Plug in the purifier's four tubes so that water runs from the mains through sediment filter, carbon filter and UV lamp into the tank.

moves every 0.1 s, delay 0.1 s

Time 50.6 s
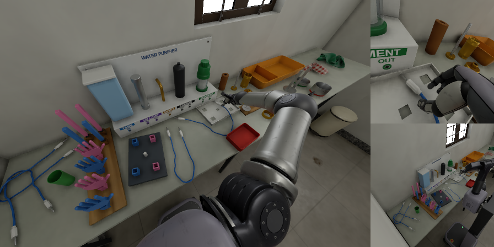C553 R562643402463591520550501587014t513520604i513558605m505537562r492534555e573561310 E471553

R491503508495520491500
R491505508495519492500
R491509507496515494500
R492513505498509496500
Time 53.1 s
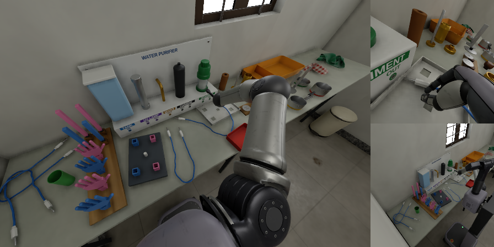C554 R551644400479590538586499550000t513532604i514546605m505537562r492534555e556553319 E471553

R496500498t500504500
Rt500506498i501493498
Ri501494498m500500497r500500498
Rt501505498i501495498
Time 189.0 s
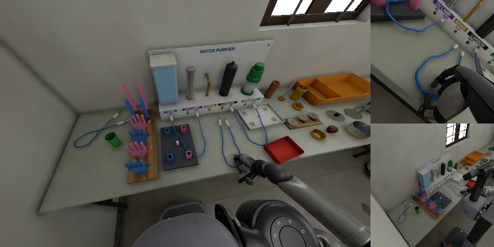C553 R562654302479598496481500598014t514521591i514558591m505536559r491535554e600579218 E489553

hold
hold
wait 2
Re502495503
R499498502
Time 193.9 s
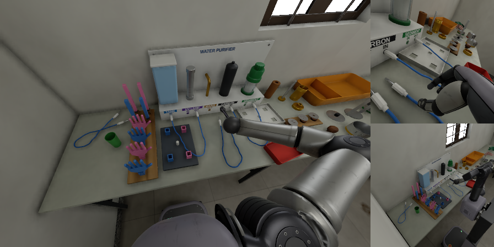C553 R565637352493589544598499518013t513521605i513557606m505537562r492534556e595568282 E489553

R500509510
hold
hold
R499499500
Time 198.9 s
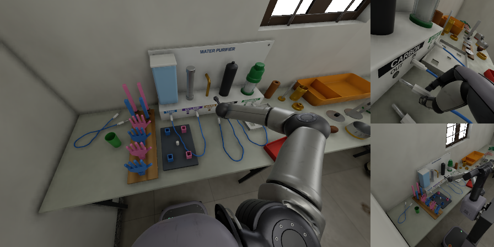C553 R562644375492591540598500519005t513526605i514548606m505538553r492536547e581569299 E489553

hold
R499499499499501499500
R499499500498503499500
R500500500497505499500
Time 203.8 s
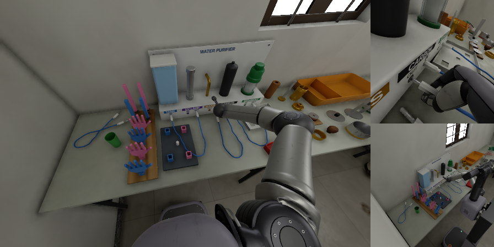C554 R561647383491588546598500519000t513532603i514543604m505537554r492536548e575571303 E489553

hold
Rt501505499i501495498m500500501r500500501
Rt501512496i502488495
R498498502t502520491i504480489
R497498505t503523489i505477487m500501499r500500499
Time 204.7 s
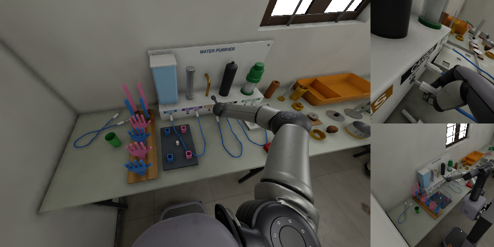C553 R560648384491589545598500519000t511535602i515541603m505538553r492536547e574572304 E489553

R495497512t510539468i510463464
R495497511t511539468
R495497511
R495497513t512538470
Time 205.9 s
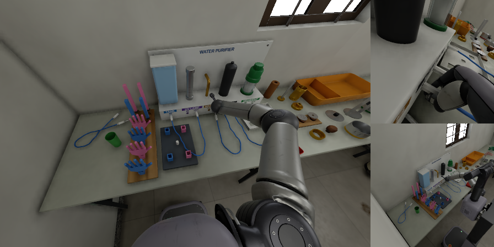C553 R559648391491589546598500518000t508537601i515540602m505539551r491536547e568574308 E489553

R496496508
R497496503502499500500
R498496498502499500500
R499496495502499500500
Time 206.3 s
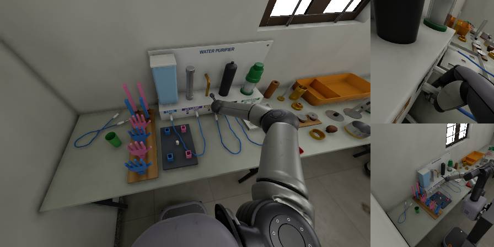C553 R559648390491588546598500519000t508537601i515540602m505539551r491536547e569573308 E489553

R499495494
R499495495t512537470
R499495495501500500500
hold
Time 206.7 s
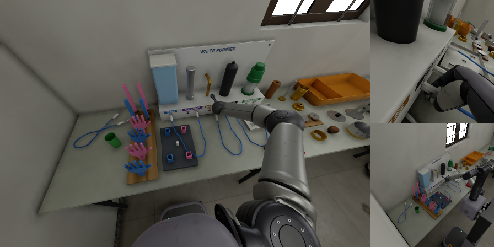C554 R559648387491588547598500519000t508537601i515540602m506539552r491536547e571572304 E489553

R499495496r500500499
hold
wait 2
R499496497t512536471i510464467
R499497497t509526484i506474481m500498503r500499502
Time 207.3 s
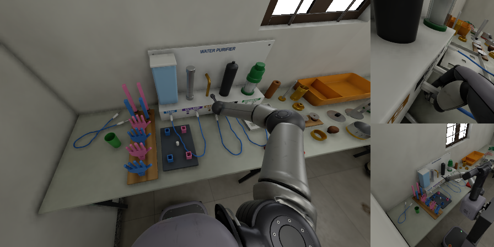C554 R559648387491588547598500519000t508537601i515540602m506539552r491536547e571572304 E489553

R499498498t505502499i500498498m500498507r500499504
R498497498t504485504i498516503m500497508r500497506
R499493496t504483503i498519502m499499510r500498507
R500488493t504483503i498518502m499500508r500499508
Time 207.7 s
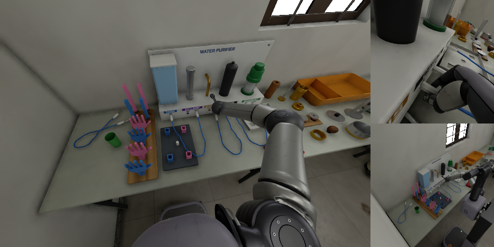C553 R559647388491587548598500519000t511531603i514548604m506536557r492534551e571572305 E489553

R502481487t501492501i499509501r500500506
R500474481501501500500t500499500i500501500r500500503
R491477471500505500500i500497500r500500499
R481485463499510500500e507494495
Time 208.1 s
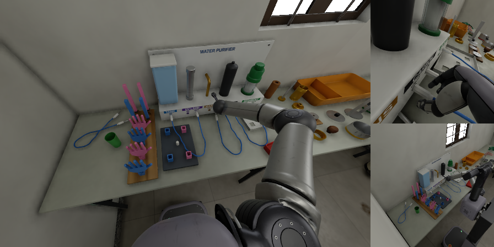C554 R559641384491587548598500519016t513520605i513560605m505536563r492534558e575569303 E489553

R473496461498513500500e498498501
R472503464498513499500e493503505
R477505472498510499500e490502507
R483505480498507500500e491501506
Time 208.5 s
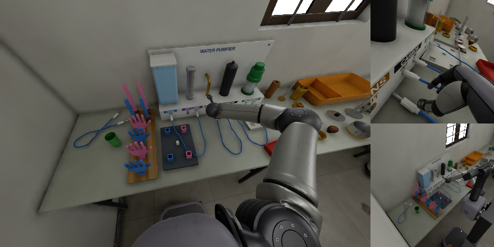C553 R552640372497588548600500505014t513521604i513558605m505536563r492534556e576567302 E489553

R490502489499504500500e494501504
Re499503501
hold
hold
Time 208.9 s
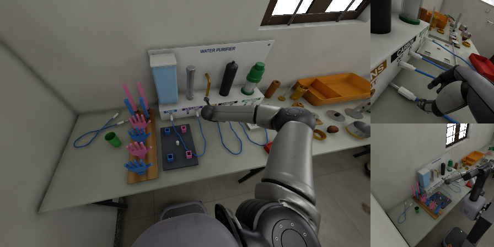C553 R549641368500588547600500500014t513521604i513558605m505536563r492534556e574568304 E489553

R500500499
hold
R500501501
R500505504
R500511509
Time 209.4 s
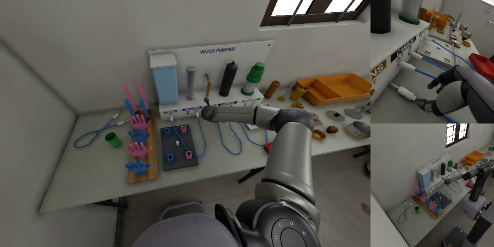C553 R549642369500588547600500500014t513521604i513558605m505536563r492534556e574569304 E489553

R499517513
R500519514500501500500
R500519513
R500516510
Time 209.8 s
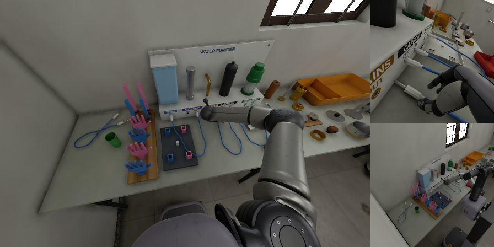C553 R549647373500589546600500500014t513521604i513558605m505536563r492534556e571571306 E489553

R499513507
R499509504
R499505502
hold
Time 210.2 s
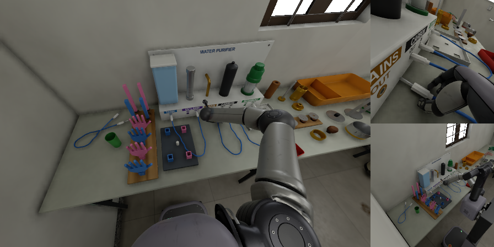C553 R549652375500589546600500499014t513521604i513558605m505536563r492534556e567574307 E489553

hold
hold
Rt499504500i500495500
hold
Ri500494500
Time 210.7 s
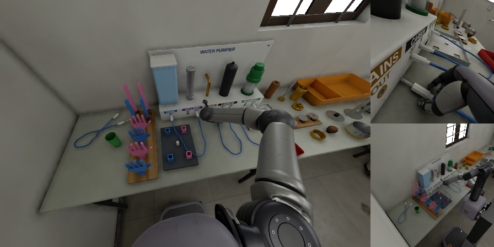C553 R549652376500588547600500499012t513522604i513557606m505536563r492534556e567575308 E489553

Rt500504500i501493500
Rt500504500i501493500
Rt500504500i501492499
Rt500504500i501492499
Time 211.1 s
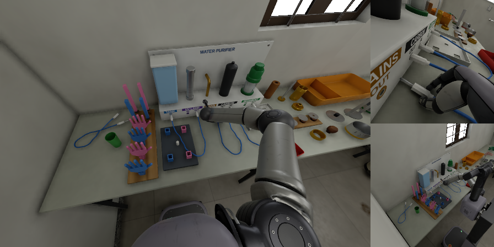C553 R549652376500588547600500499006t513526605i513553606m505536563r492534556e567575308 E489553

Rt500501500i500495499m500500499
Rt500508497i501489496m500500498r500500499
Rt501516494i503482492m500500497r500500497
Rt502522491i504478490
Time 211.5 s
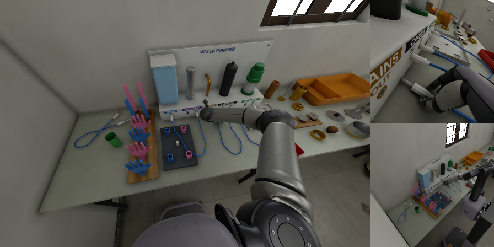C553 R549652376500588547600500499004t513526604i513549606m505536562r492534555e567575308 E489553

Rm500500497
R499498499t502520492r500500498
R500493498m500500497r500500498
R500484497r500500498
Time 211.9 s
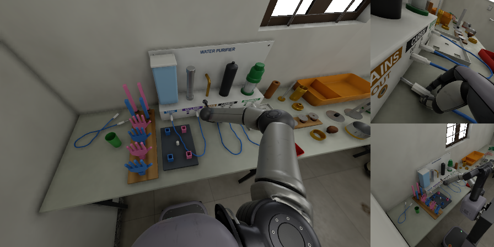C553 R549652376500589546600500500003t513527604i514549605m505537559r492534552e567575308 E489553

R499473495t501515495i502486494m500500497r500500498
R496467492t500509497i501491497r500500498
R491464488500499500500m500500498r500500498
R482471482499497500500m500500498r500501498
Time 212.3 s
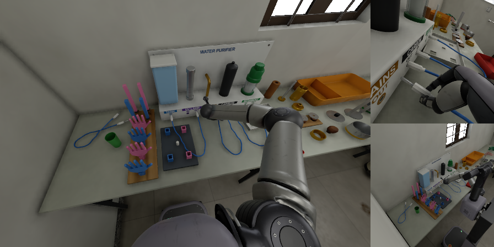C553 R549643374500589547600500499003t513527604i513549606m505537556r492534550e570571306 E489553

R470481474498495500500m500500498r500501498
R459491470498494499500
R451497470498493499500
R447499475497493499500m500501499r500501499
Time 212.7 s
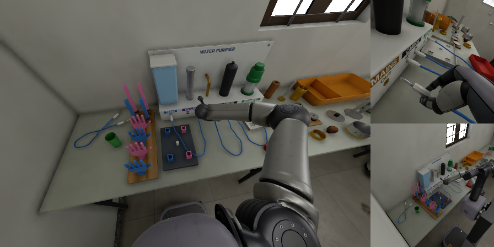C553 R539638366498589545600500505003t512527604i513549606m505537554r492535548e571566306 E489553

R444499481497492500500
R444500488497492500500e467505514
R446503493497492500500
R452507499498494500500
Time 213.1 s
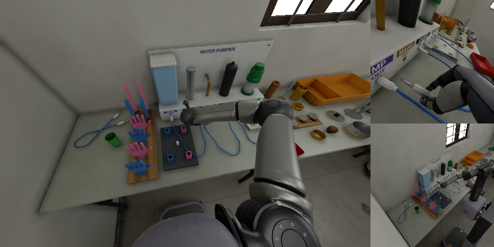C553 R521637360494591542599500514004t512527604i513550606m505538553r492536547e562566310 E489553

R461512506499496500500
R472515510499498500500
R481514511
R489510508
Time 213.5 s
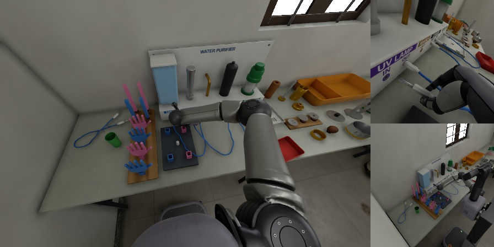C553 R508642362493592540598500518004t512527604i513550606m505538553r492536547e550569313 E489553

hold
hold
Rt503509498r500501500
hold
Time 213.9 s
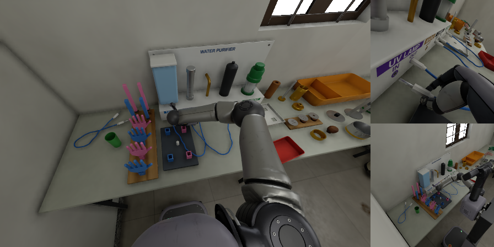C553 R506644364492592539598500519004t512527604i513550606m505538553r492536547e547571314 E489553

hold
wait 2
R499500500
hold
hold
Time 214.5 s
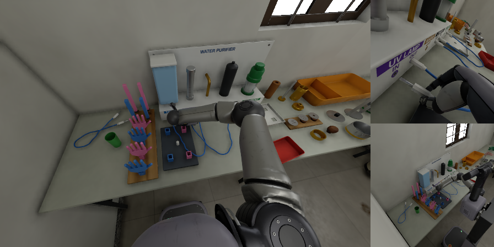C553 R506644364492592540598500519004t513527604i513549606m505538553r492536547e547571314 E489553

R500500499
hold
hold
R499498502498503500500
R498498505497506499500
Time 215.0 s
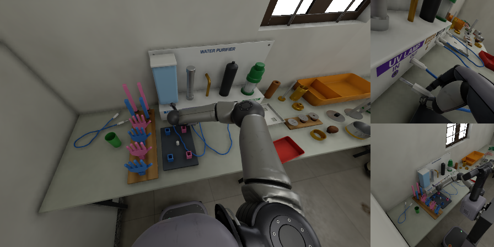C553 R507644364492592539598500519004t513527604i513549606m505538553r492536547e547571314 E489553

R497498507497506499500
R498498506
R498498505499501500500
R499499504
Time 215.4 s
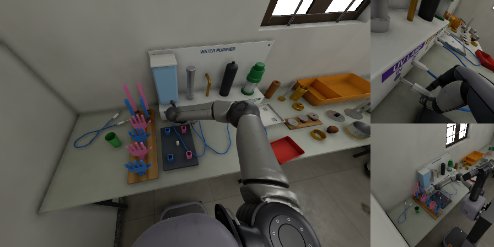C554 R506644366495593537599500513004t513527604i513549606m505538553r492536547e544572314 E489553

R498499504
R498499505
hold
hold
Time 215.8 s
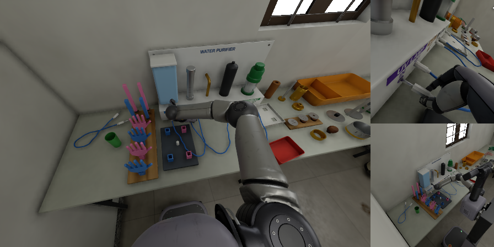C553 R506644368495593537599500513004t513527604i513549606m505538553r492536547e543572314 E489553

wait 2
R499499502
R498500505t502509498i502492498
R498502506502499500500t502508498i501492498
R498505504504498500500
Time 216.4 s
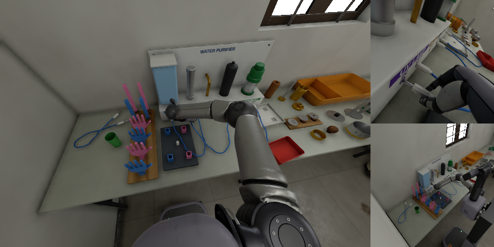C553 R506644369495593537599500513004t513527604i513549606m505538553r492536547e542572315 E489553

R499508504506497501500t502507498i501492497
R498510504507497501500t503508498i502490497
R498510505507496501500t503509497i502489496
R498510505506497501500t503511497i502488496
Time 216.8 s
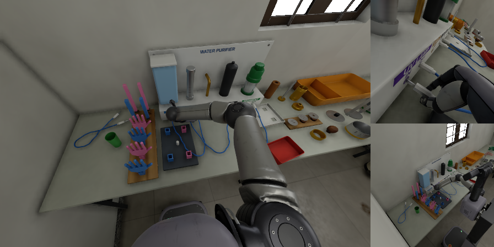C553 R505646371493591541599500516004t512527604i513550606m505538553r492536547e542574315 E489553

R498506502504497501500t501504499i500497499
Rt499501500i500498499r500499501
R499498499t499502500i500496499m500500501
R499496498501500500500t500501500i501497499
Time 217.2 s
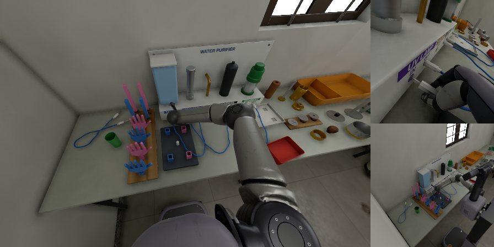C553 R505648372491588546598500519000t514532603i514544604m505538553r492536547e542575315 E489553

R499495498
Rt500502499i500496499
Ri500496499r500500501
Rm500500501
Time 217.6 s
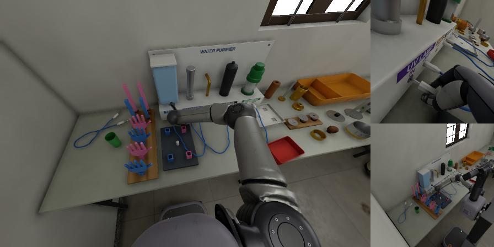C554 R505648372491588546598500519000t513532603i514544604m505538554r492536548e542574314 E489553

hold
hold
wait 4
Rt501509497i502490496
Rt502517493i504482491
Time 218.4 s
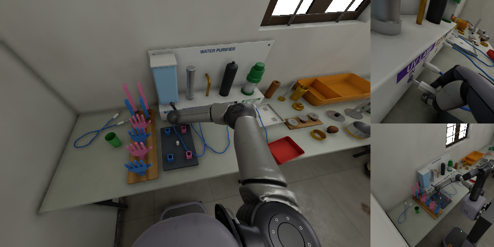C554 R505647372491588546598500519000t513532603i514544605m505538555r492535548e542574314 E489553

R498498501t503521491i505478488m500500499
R497498504t503522489i505477486r500500499
R497498507t504526485i506473482m500500498
R496498510t505530481i507469478r500501499
R496498512t506533477i508467473
